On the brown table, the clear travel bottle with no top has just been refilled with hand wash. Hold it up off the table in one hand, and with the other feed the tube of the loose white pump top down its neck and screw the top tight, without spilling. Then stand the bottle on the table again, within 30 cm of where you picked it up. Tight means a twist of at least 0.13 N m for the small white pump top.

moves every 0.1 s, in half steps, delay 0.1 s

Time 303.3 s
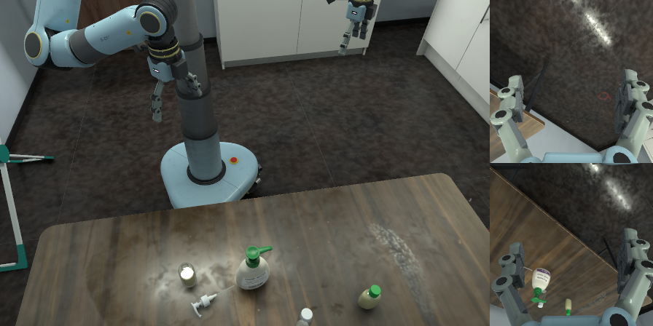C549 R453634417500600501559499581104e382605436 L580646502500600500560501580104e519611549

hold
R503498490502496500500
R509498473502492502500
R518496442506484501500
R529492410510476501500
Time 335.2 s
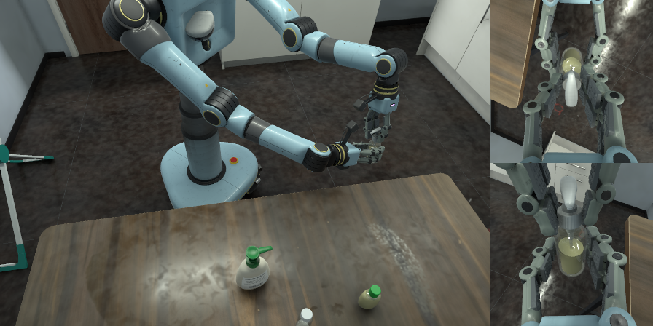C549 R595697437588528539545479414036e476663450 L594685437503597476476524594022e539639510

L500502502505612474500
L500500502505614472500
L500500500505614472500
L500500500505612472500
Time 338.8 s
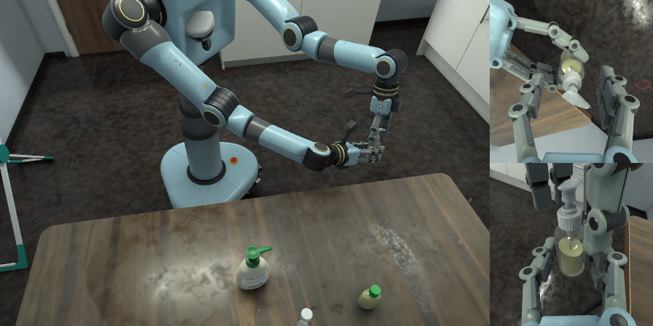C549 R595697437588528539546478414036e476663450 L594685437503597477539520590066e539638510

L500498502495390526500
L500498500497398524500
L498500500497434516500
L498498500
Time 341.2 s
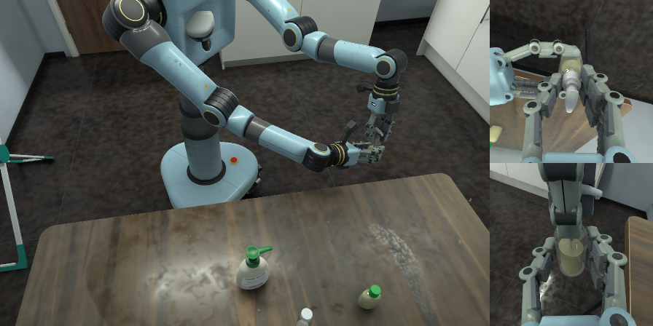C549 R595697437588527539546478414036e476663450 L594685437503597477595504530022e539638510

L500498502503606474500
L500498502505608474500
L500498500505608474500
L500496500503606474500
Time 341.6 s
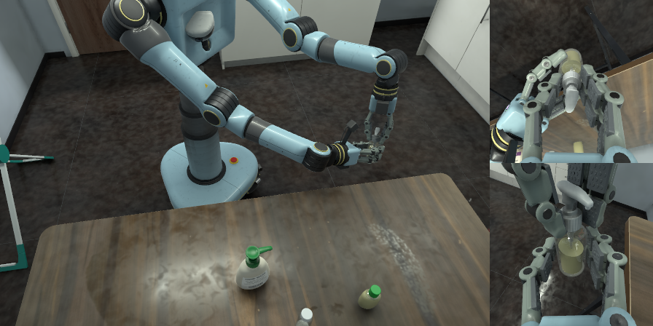C549 R595697437588528539546478414036e476663450 L594686437503597477583485446022e539638510

L500496500503606474500
L500496502503600476500
L500498500503566484500
hold
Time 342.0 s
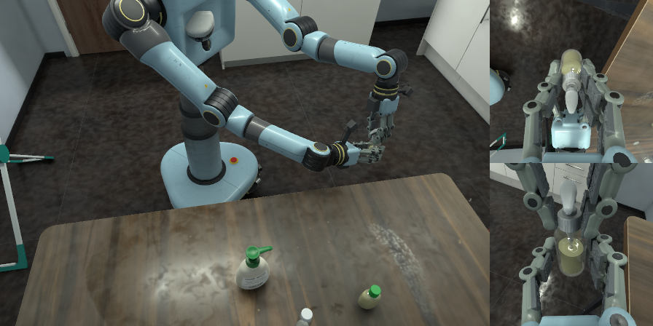C549 R595696437588527539545478413036e476664450 L594685438503597477535477409023e539638510

L498496500
hold
hold
hold
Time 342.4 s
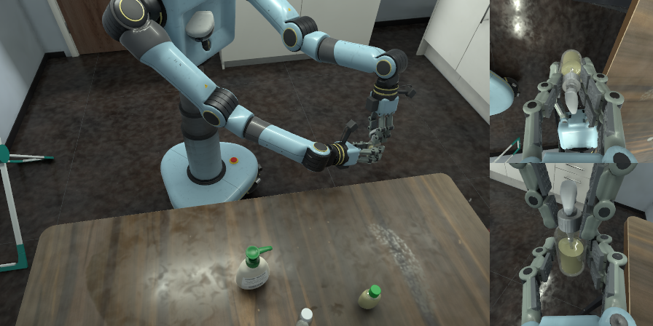C549 R595696437588527539545478414036e476664450 L594685438503597477530477407022e539638510

hold
hold
L498496500
hold
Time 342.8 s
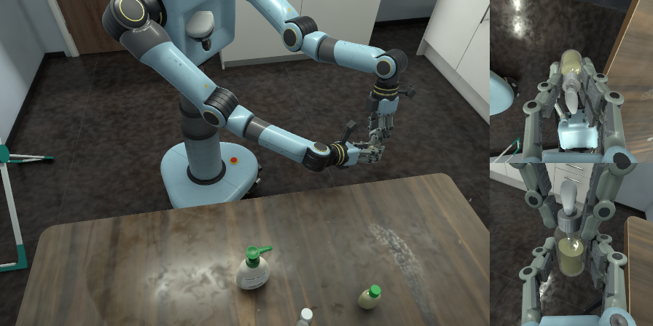C549 R595696437588527539545478414036e476664450 L594685437503597477530477407022e539638510

hold
hold
hold
hold
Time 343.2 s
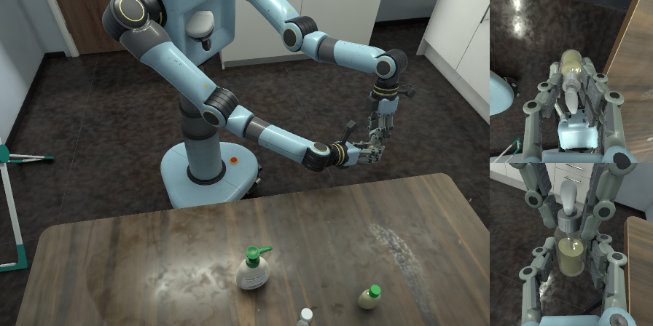C549 R595696437588527539545478414036e476664450 L594685437503597477530477407022e539638510

hold
hold
hold
hold
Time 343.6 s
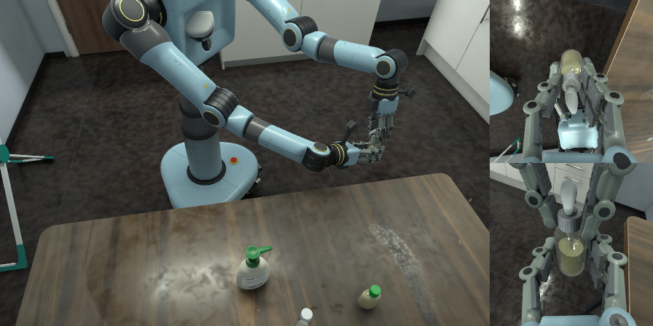C549 R595696437588527539545478414036e476664450 L594685437503597477530477407022e539638510

hold
hold
hold
hold
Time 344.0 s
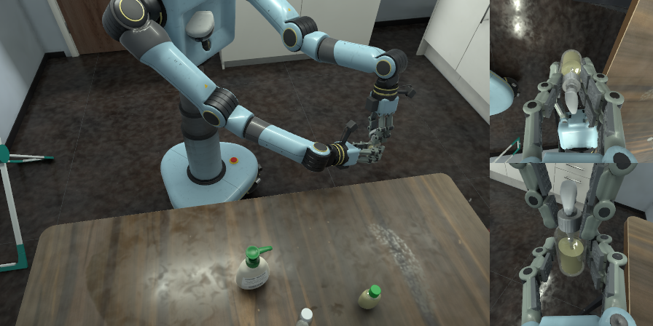C549 R595696437588527539545478414036e476664450 L594685437503597477530477407022e539638510

hold
hold
hold
hold
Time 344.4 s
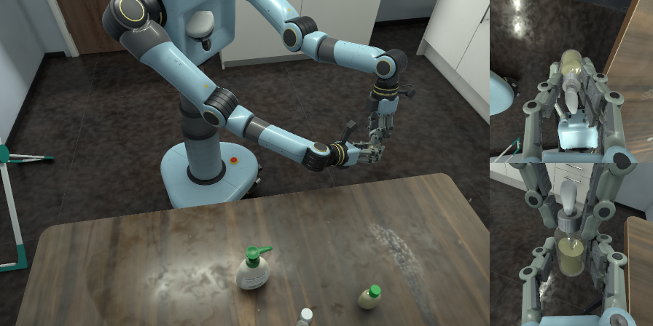C549 R595696437588527539545478414036e476664450 L594685437503597477530477407022e539638510

hold
hold
hold
hold
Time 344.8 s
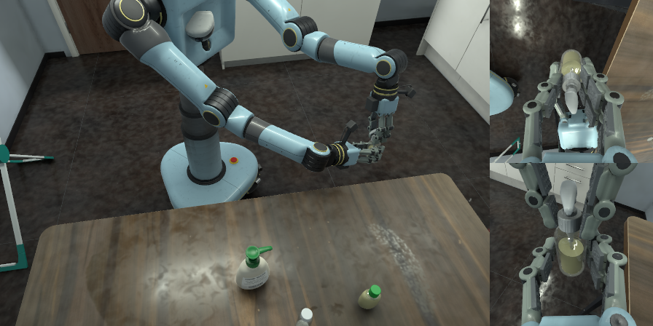C549 R595696437588527539545478414036e476664450 L594685437503597477530477407022e539638510

hold
hold
hold
hold
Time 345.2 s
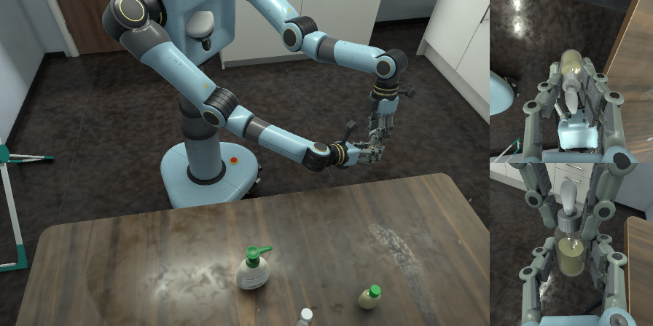C549 R595696437588527539545478414036e476664450 L594685437503597477530477407022e539638510

hold
hold
hold
hold
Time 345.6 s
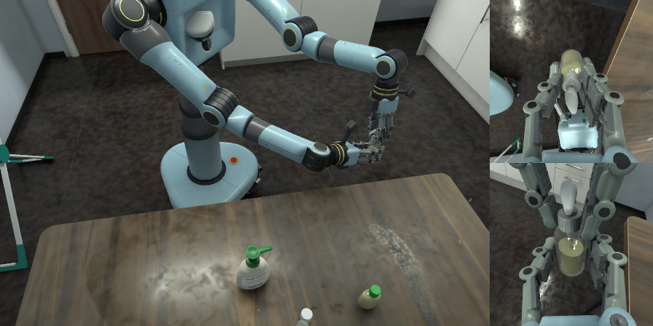C549 R595696437588527539545478414036e476664450 L594685437503597477530477407022e539638510

hold
hold
hold
hold
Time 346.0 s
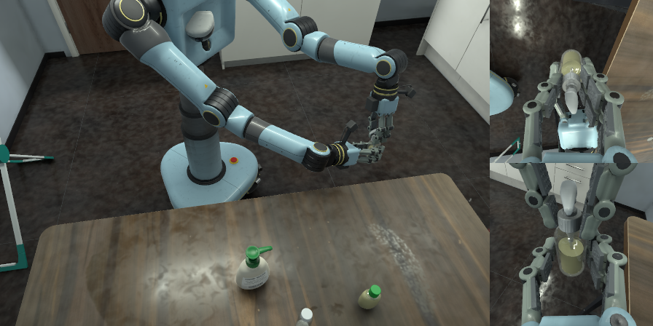C549 R595696437588527539545478414036e476664450 L594685437503597477530477407022e539638510

hold
L498496500500502500540
L498496500500502500540
L498496500500502500540
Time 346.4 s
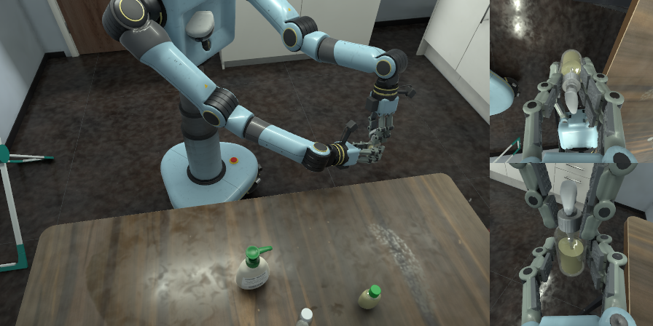C549 R595697437588528539545478414036e476664450 L594685437503597477530477407026e539638510

L500498502500502500536
hold
hold
L500496502
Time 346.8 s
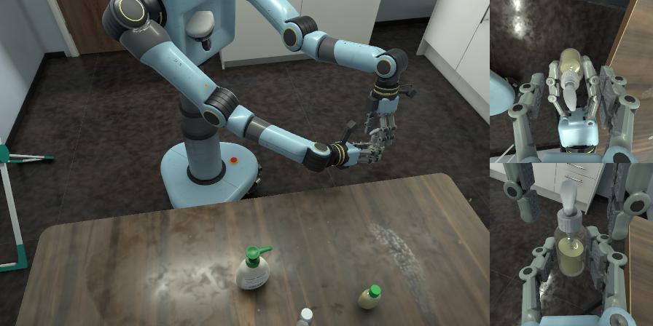C549 R595697437588528539546478414036e476663450 L594685437503597477529477407066e539638510

L500488504
L498474506
R498498500 L497450512
R492496496502500500500 L497430516
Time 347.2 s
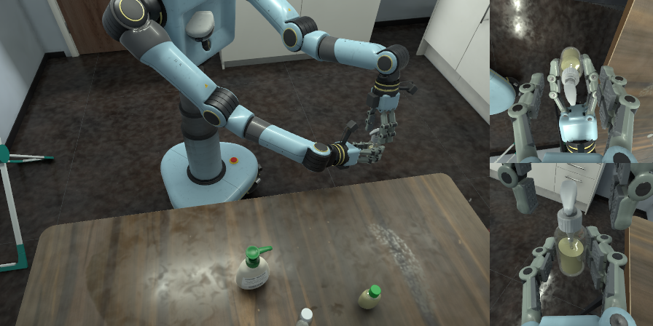C549 R595697437588528539546478414036e476663450 L594679439503597477529477407066e539639510

R477494481506500498500 L497428518
R457490466512500499500 L495440516
R434482447516498497500 L496462510
R419476434516498497500 L498482504
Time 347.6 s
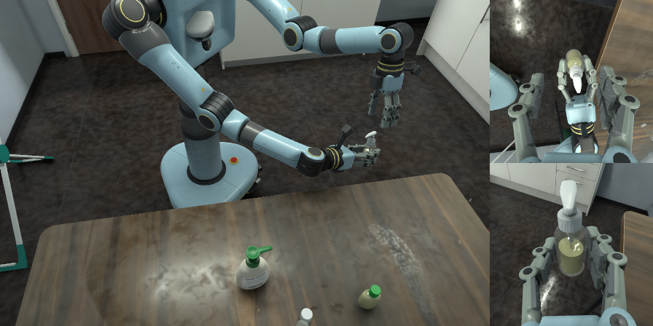C549 R587695430588524541546484412036e470668447 L593667442503597477529477407066e540638510

R409472428514498497500
R405470426512498497500
R401470426510500498500
R401474428508502498500 L498496500
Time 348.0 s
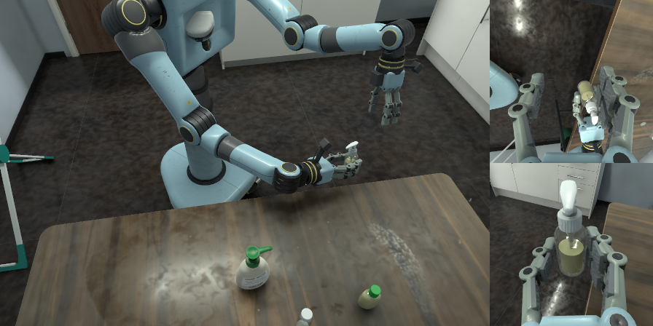C549 R570690417588520543546490412036e459674441 L593667442503597477529477407066e540637510

R399480430506504500500
R399484430504504500500
R399490428504506500500 L500500502
R399494428504506500500
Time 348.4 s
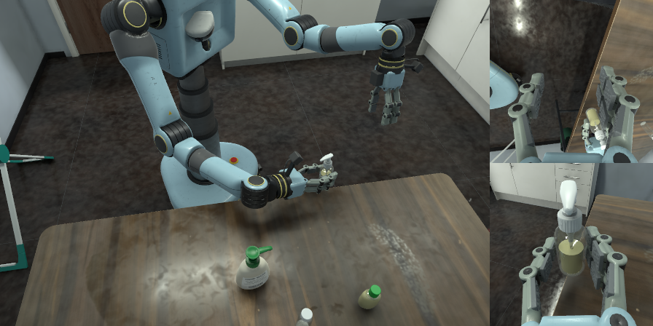C549 R549686402589519541543493410036e442677433 L593667442503597477529477407066e540637510

R397498428502508500500
R397500428502508500500
R397502426504508500500
R399502426504510500500
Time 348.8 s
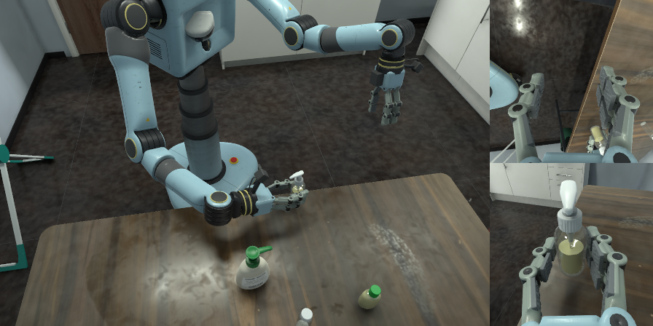C549 R528686388591519537538496408036e422676424 L593667442503597477529477407066e540637510

R399504426504510500500
R399504426504510502500
R399502424504510500500
R399500424502512500500
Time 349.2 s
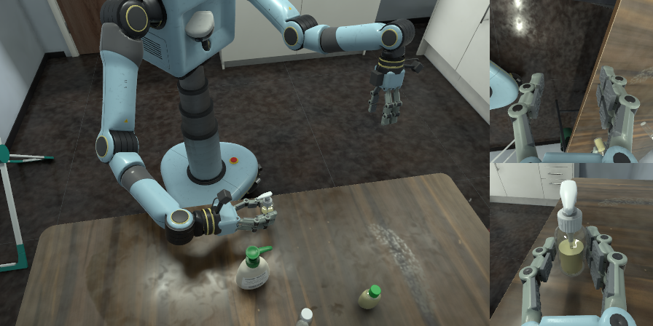C549 R507687372593519531532499405036e406670417 L593667442503597477529477407066e540637510

R397500424502512498500
R397500424502514498500
R399500424502516498500
R401502422502518500500
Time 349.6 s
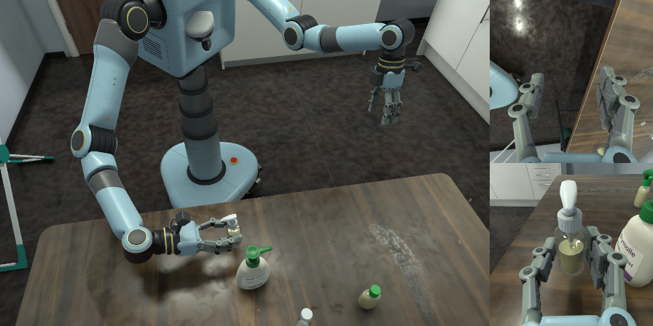C549 R483687355596517522522501402036e392660411 L593667442503597477529477407066e540637510

R403506420500520500500
R409512424498522502500
R425522437498520502500
R442530451500516504500
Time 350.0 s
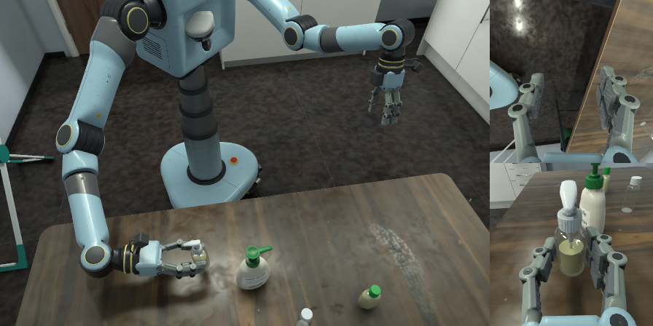C549 R467689342598518510510500400036e388655409 L593667442503597477529477407066e540637510

R467534471500512502500
R487530487
R496520496
R498508498
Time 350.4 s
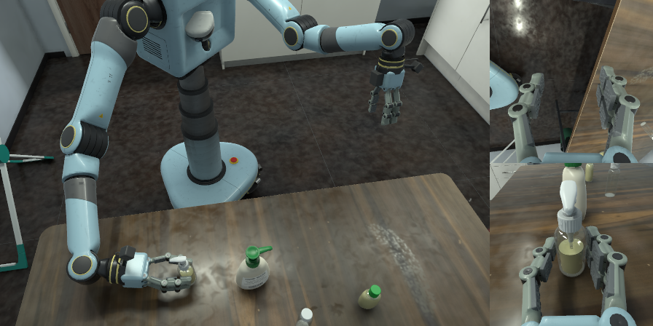C549 R461695336598519503503500400036e391655408 L593667442503597477529477407066e540637510

R500502500
hold
hold
hold
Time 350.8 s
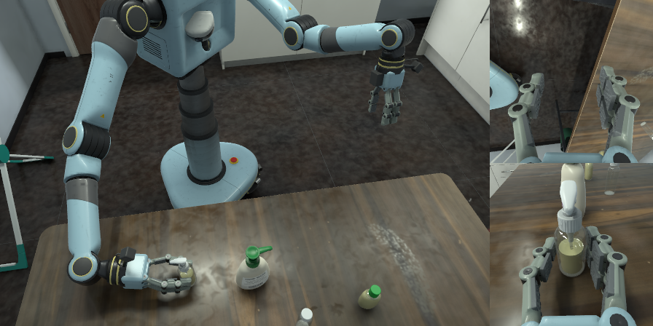C549 R461696336598519503503500400036e393655408 L593667442503597477529477407066e540637510

hold
hold
L500500502
hold
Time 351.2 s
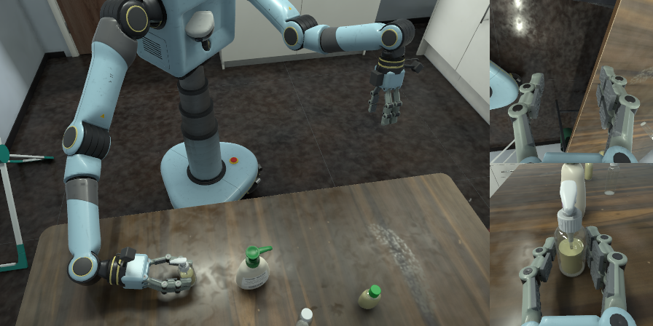C549 R461696336598519503503500400036e393655408 L593667442503597477529477407066e540637510

hold
hold
hold
hold
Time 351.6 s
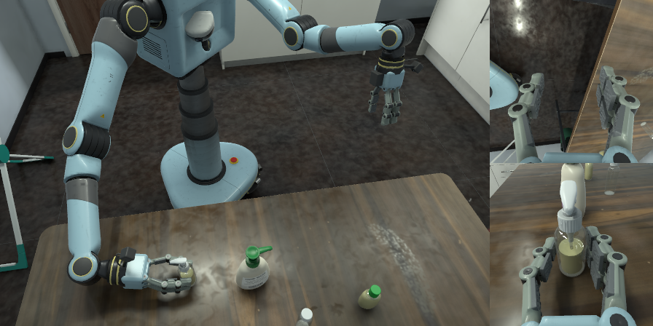C549 R461696336598519503503500400036e393655407 L593667442503597477529477407066e540637510

hold
hold
hold
hold
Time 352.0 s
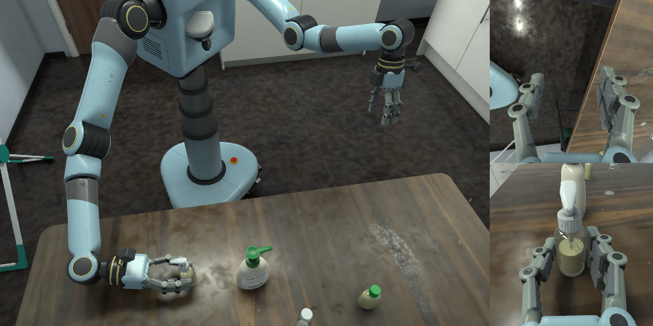C549 R461696336598519503503500400036e393655407 L593667442503597477529477407066e540637510

hold
hold
hold
R500500502500500500536
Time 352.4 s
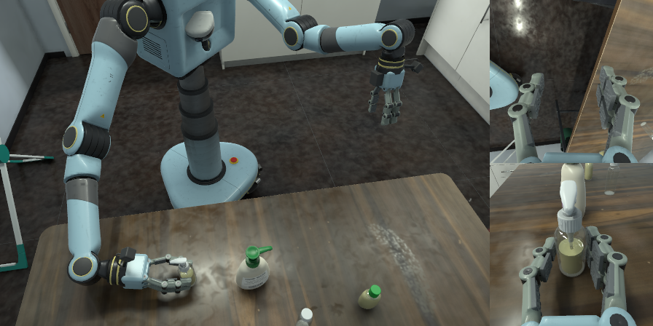C549 R461696336598519503503500400036e393655407 L593667442503597477529477407066e540637510

hold
hold
hold
hold
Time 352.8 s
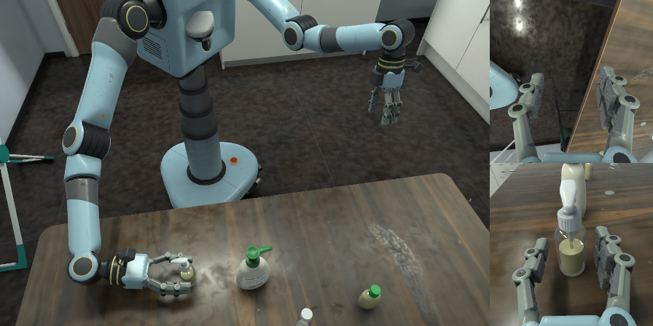C549 R461696336598519503503500400063e393656408 L593667442503597477529477407066e540637510

hold
R494498500
R486496499
R468492499
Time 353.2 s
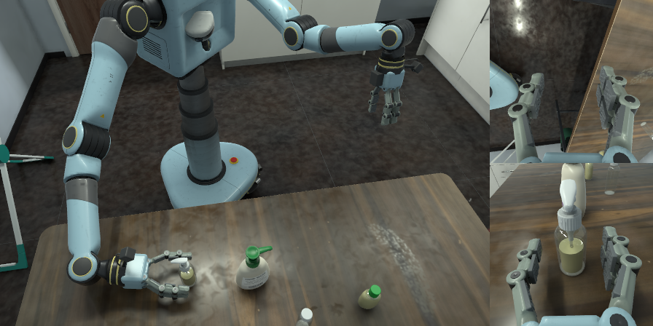C549 R460696336598519503503500400072e393655408 L593667442503597477529477407066e540637510

R442488500
R422480499
R416472498
R432474499
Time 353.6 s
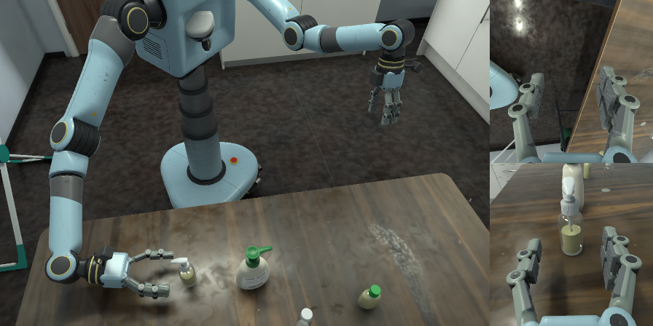C549 R445692336598519503503500400072e384650408 L593667442503597477529477407066e540637510

R458482500
R482490501
R494494500
hold
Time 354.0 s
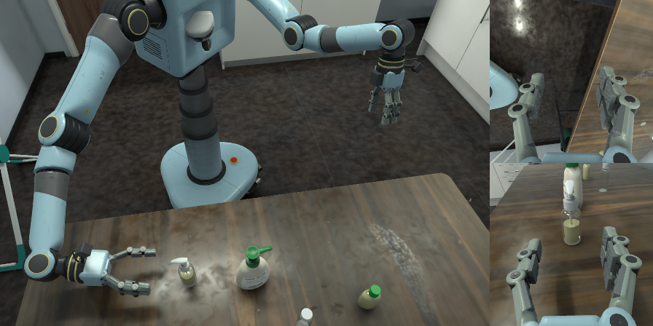C549 R439690336598519503503500400072e381648408 L593667442503597477529477407066e540637510

hold
hold
hold
hold
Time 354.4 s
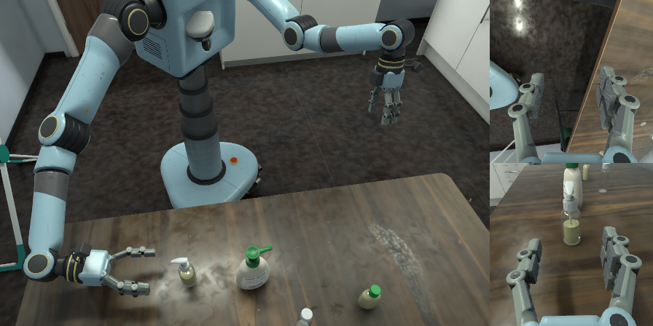C549 R439690336598519503503500400072e382648407 L593667442503597477529477407066e540637510

hold
hold
hold
hold
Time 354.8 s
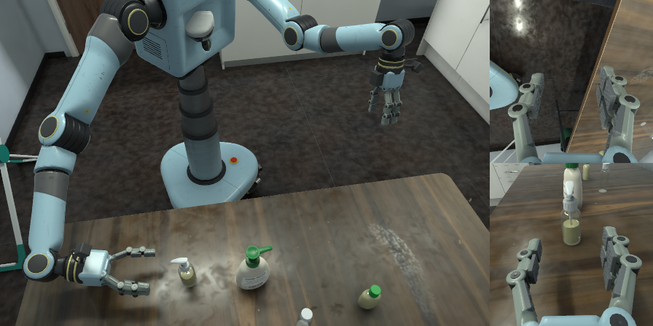C549 R439690336598519503503500400072e382648407 L593667442503597477529477407066e540637510

hold
hold
hold
hold
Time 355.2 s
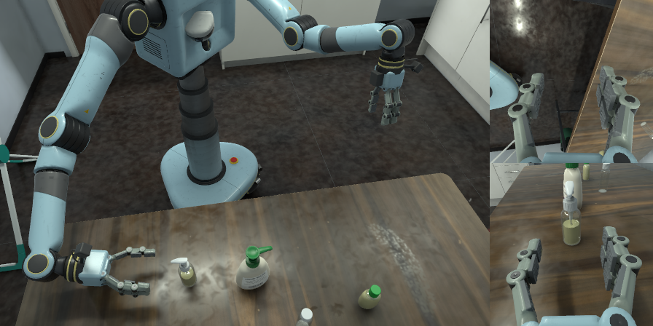C549 R439690336598519503503500400072e382648407 L593667442503597477529477407066e540637510

hold
hold
hold
hold
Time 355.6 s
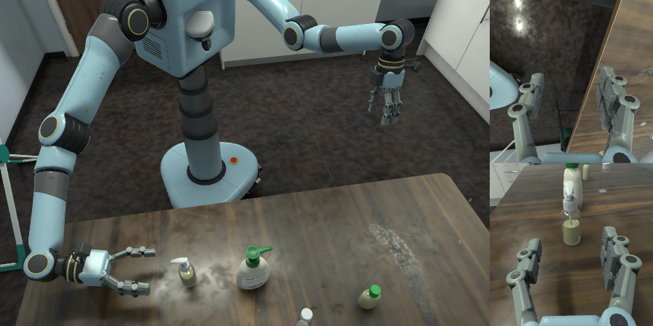C549 R439690336598519503503500400072e382648407 L593667442503597477529477407066e540637510

hold
hold
hold
hold
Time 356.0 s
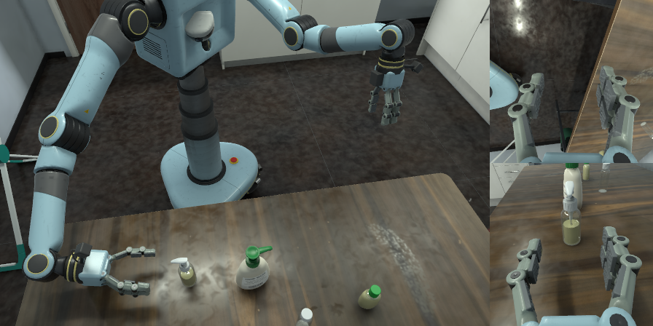C549 R439690336598519503503500400072e382648407 L593667442503597477529477407066e540637510

done
